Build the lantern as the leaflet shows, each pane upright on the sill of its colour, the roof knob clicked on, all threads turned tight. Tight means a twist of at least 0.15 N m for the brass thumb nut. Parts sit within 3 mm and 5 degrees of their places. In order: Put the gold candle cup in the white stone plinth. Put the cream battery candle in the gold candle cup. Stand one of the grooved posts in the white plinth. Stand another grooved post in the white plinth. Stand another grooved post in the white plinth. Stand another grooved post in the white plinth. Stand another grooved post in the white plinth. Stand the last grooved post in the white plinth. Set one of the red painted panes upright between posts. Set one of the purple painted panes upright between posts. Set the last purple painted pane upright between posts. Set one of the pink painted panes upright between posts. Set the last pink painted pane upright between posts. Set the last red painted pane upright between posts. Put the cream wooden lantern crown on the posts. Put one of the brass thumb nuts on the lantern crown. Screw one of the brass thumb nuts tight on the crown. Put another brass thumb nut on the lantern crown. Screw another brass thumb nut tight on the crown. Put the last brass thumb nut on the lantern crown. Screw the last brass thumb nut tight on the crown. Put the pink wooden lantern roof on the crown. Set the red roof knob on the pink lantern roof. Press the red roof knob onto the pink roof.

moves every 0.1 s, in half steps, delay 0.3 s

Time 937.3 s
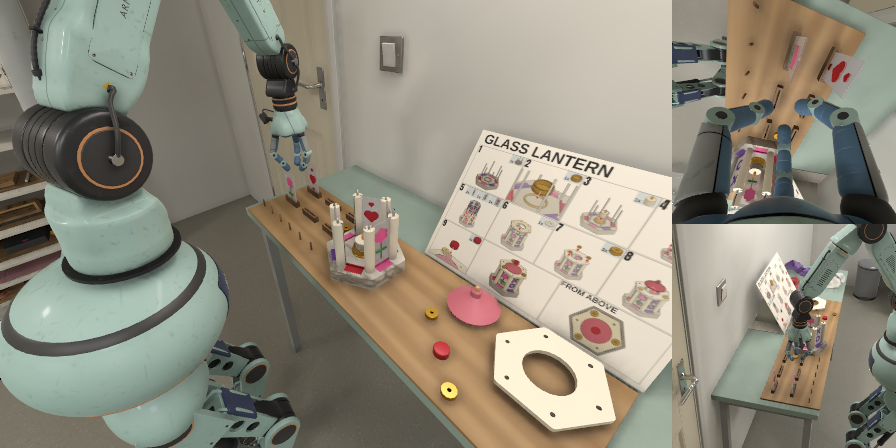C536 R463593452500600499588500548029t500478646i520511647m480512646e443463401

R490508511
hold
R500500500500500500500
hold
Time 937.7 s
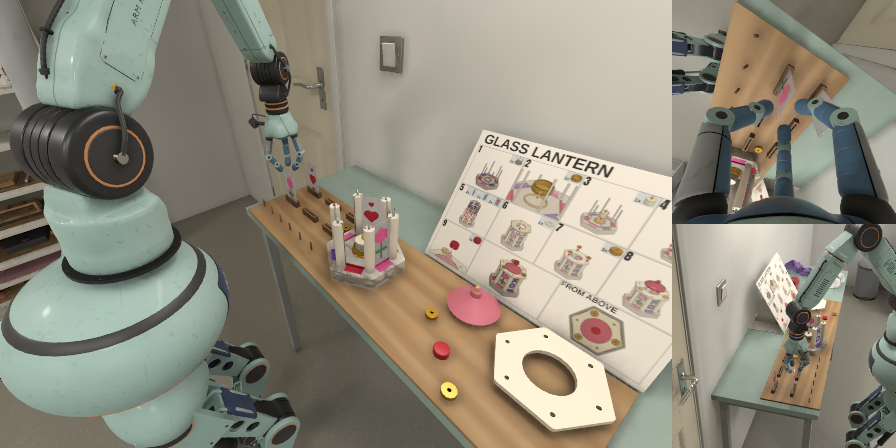C536 R458597459500600500581500559029t500478646i520511647m480512646e442467406

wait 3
R501512502
R503526501
R502528499
R499526498t500504500i495498500m504498500
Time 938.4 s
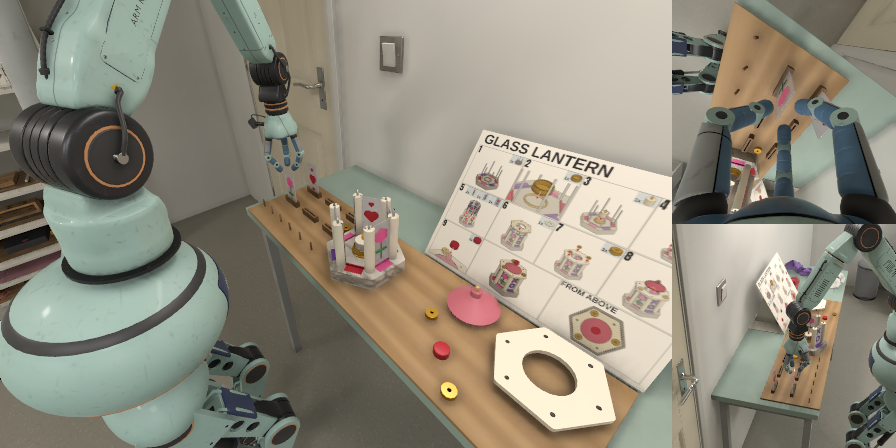C536 R458597459500600500581500559029t500478646i520511647m480512646e441467406

R497522499
R497518499i495497500m504498500
R500510500t500504500i495497499m504497500
Ri495497500
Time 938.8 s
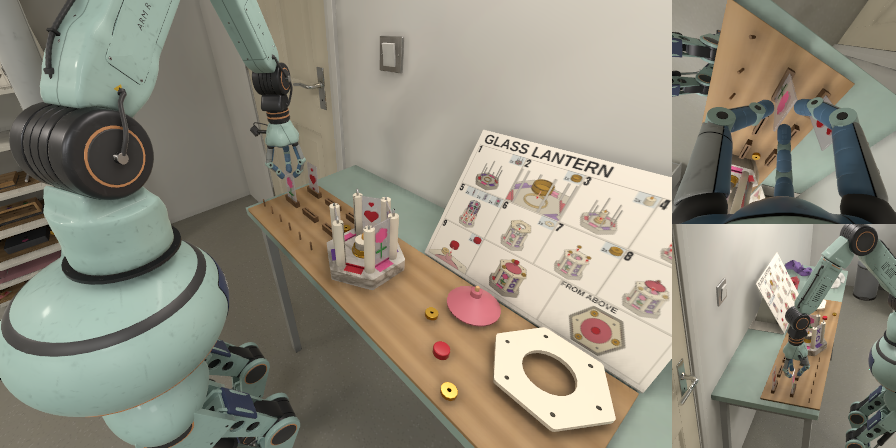C536 R458603459500600500581500559024t500480646i517510647m483510646e443470410

R500500500t500504500m504497500
Rt500504500i496498500m504498500
Rt500504501i495497500m504498500
Rt500504501m504498500
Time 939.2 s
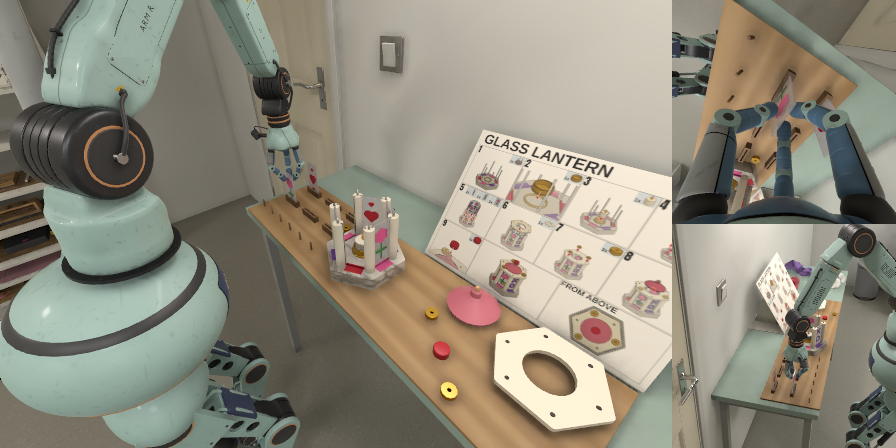C536 R458605459500600500581500559014t500484646i512507647m486508646e443471411

Rt500504500i495497500m504497500
Rt500501500i499499500m504497500
Rm505497500
Rt500502499i498498499m504498499
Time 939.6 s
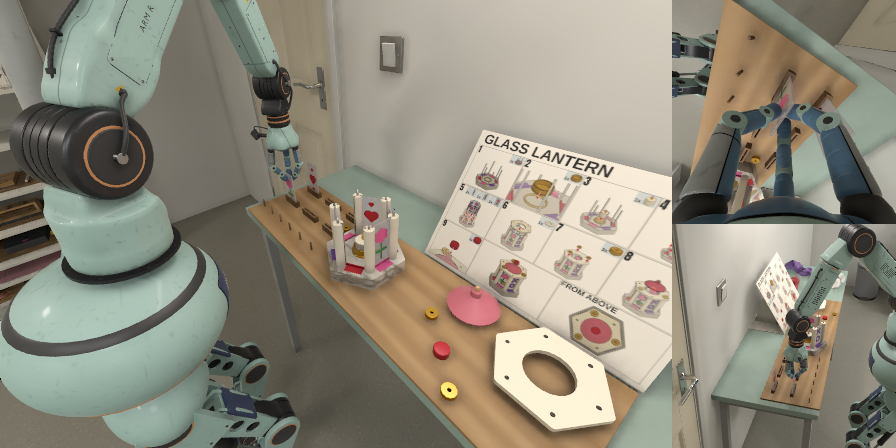C536 R458605459500600500581500559005t500488647i508505647m491506647e443471411

Rt500512494i486491491m512493492
Rt500521488i475485481m521487482
R500498500t500527483i469482472m528483474
R500480500t500525483i470482473
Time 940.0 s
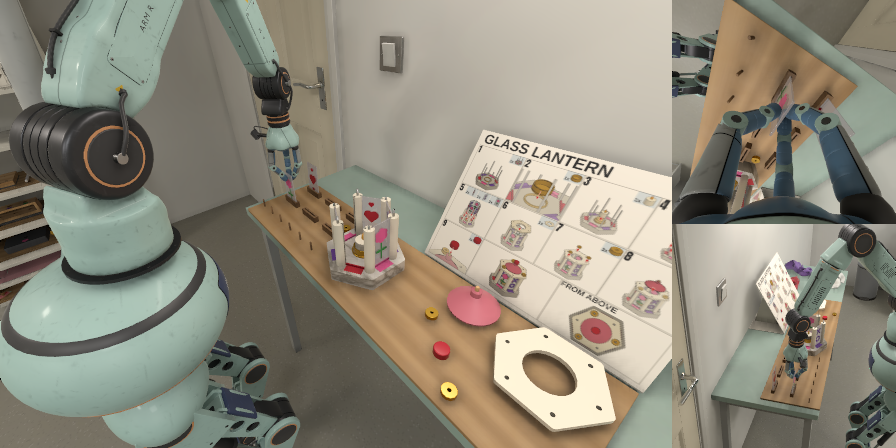C536 R458605459500600500581500559002t500489647i507504647m494504647e443471411

R500456500t500524484
R502426499
R504406494500504500500
R514398478500516500500
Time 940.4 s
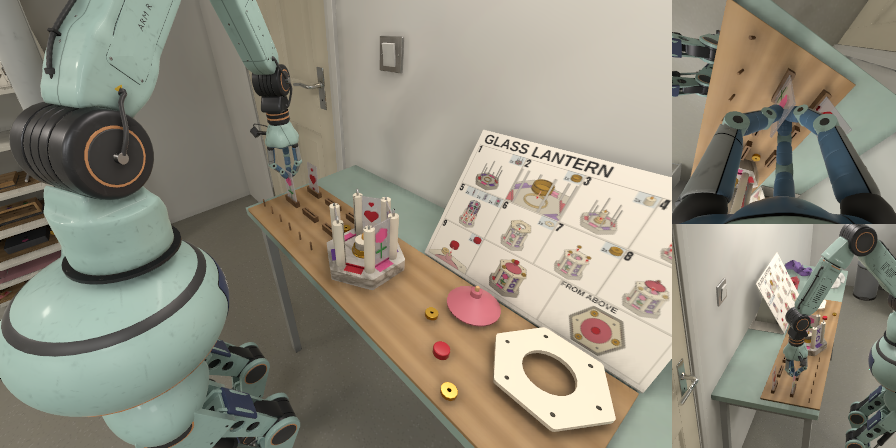C536 R458602459500600500581500559000t500491646i505504646m495504646e443470410

R529402458498532501500
R545416439498546501500
R554426426498556501500
R559440418498562501500
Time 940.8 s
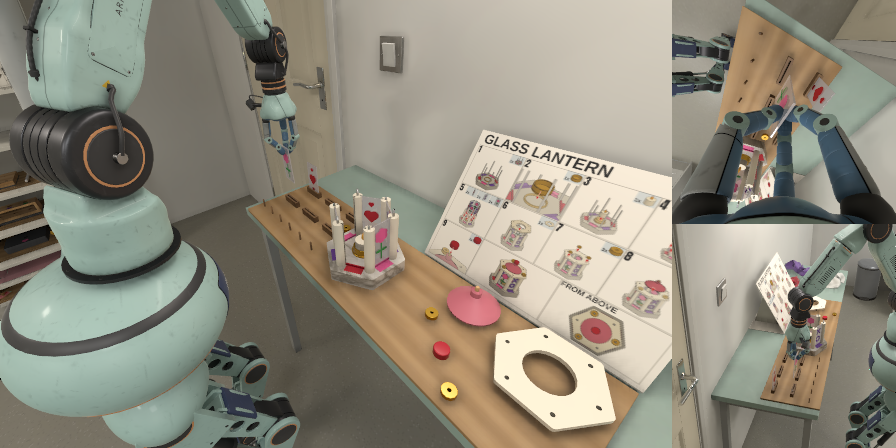C536 R461579454500600500588500548000t500491646i505504646m495504646e438458394

R563448413498566501500
R564458411498570501500
R565466408497570499500
R568474404497572499500
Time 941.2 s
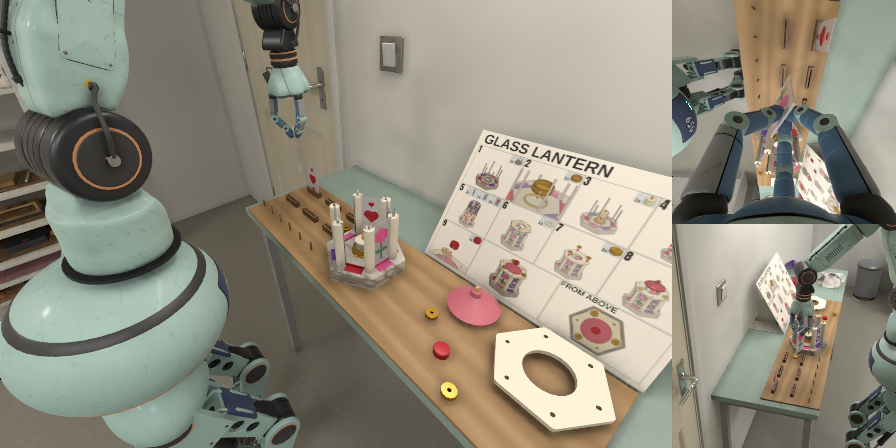C536 R474564437499600501600501504000t500491646i505504646m495504646e436450378

R570480404497572499500
R567490407497570499500
R563502413497566499500
R551518430497554499500
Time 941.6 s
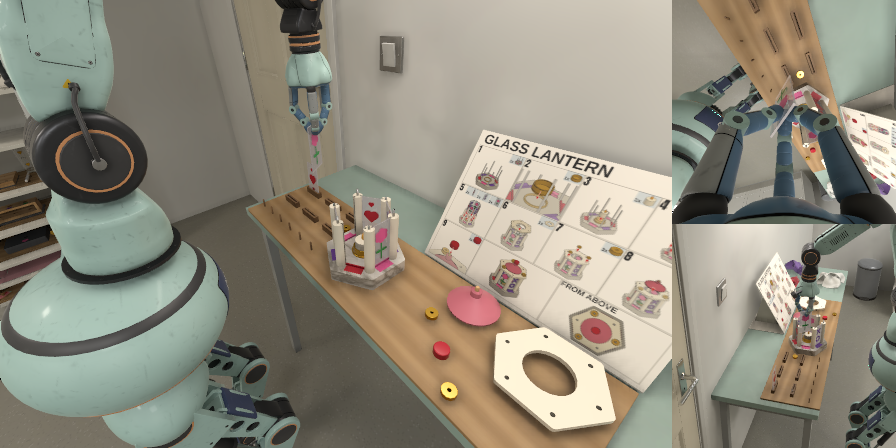C536 R488558417499600501588501453000t500491646i505504646m495504646e434448368

R538530449497540499500
R519532474499522498500
R507528490
R501516497
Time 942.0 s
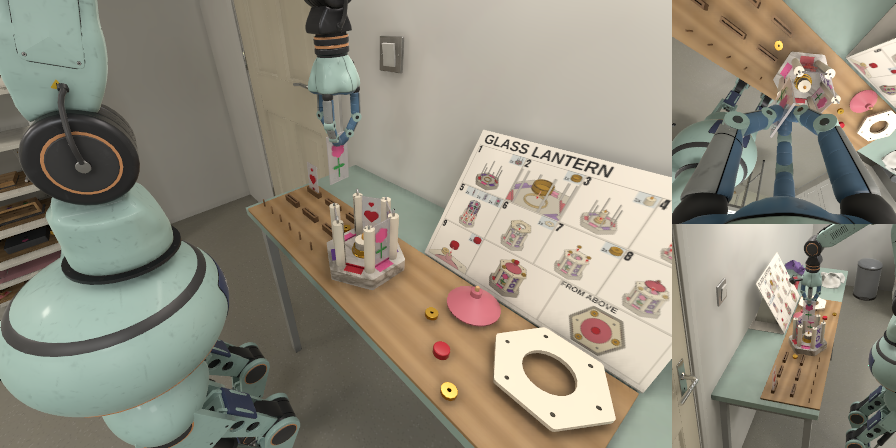C536 R498560402499600500565501424000t500491646i505504646m495504646e436448366

R500506500
hold
hold
hold
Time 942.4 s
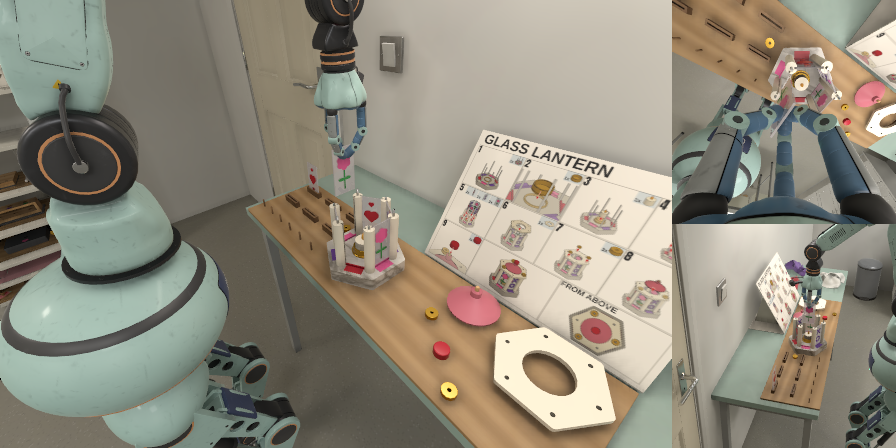C536 R500565400500600500560500420000t500491646i505504646m495504646e439449367

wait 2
R500510500
R500522500502498499500
R502526499
R502522499502498499500
R500516500
